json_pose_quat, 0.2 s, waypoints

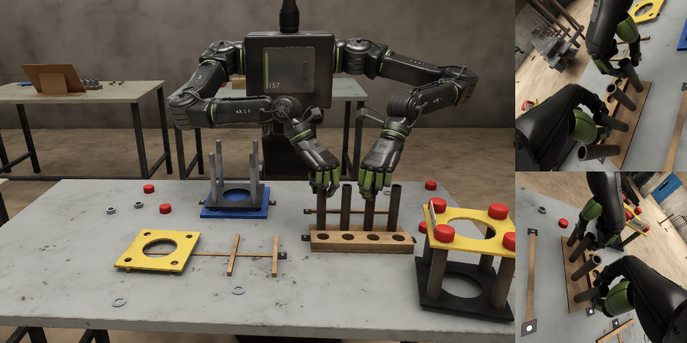R 490 90 919, 0 -1 -100, 62 79 0, 18, tips 15 27 125, 24 60 126, 6 60 126, -10 41 66, -22 39 59. L 491 210 917, 0 0 -100, -79 61 0, 18, tips 15 -27 125, 24 -60 126, 6 -61 126, -10 -40 66, -21 -39 59. Base. Camera 1400 13 1359, -92 -9 -39, -8 100 -3
{"right": {"position": [0.490, 0.090, 0.919], "rotation": [0.003, 0.326, 0.945, -0.002], "gripper": 0.018, "thumb": [0.015, 0.027, 0.125], "index": [0.024, 0.060, 0.126], "middle": [0.006, 0.060, 0.126], "ring": [-0.010, 0.041, 0.066], "little": [-0.022, 0.039, 0.059]}, "left": {"position": [0.491, 0.210, 0.917], "rotation": [0.001, -0.441, 0.898, 0.001], "gripper": 0.018, "thumb": [0.015, -0.027, 0.125], "index": [0.024, -0.060, 0.126], "middle": [0.006, -0.061, 0.126], "ring": [-0.010, -0.040, 0.066], "little": [-0.021, -0.039, 0.059]}, "base": [0.000, 0.000, 0.000]}

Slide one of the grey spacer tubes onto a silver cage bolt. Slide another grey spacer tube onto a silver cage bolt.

{"right": {"rotation": [-0.001, 0.322, 0.947, -0.003], "gripper": 0.001, "thumb": [0.017, 0.049, 0.118], "index": [0.022, 0.050, 0.122], "middle": [0.005, 0.052, 0.122], "ring": [-0.010, 0.041, 0.062], "little": [-0.021, 0.039, 0.056]}, "left": {"position": [0.491, 0.210, 0.916], "rotation": [0.002, -0.440, 0.898, 0.002], "gripper": 0.001, "thumb": [0.017, -0.050, 0.118], "index": [0.022, -0.052, 0.122], "middle": [0.005, -0.051, 0.121], "ring": [-0.010, -0.040, 0.062], "little": [-0.021, -0.039, 0.056]}}
